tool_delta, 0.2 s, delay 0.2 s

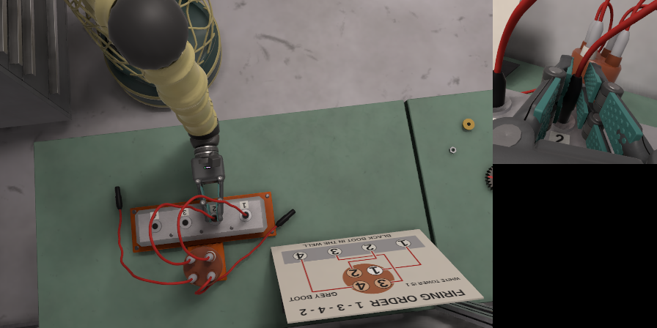R -80 1049 59, 13 1 -99, -99 -1 -13, 16. Camera 1175, 0 98 18, 100 0 0

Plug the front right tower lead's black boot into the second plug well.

R480501500500500500484
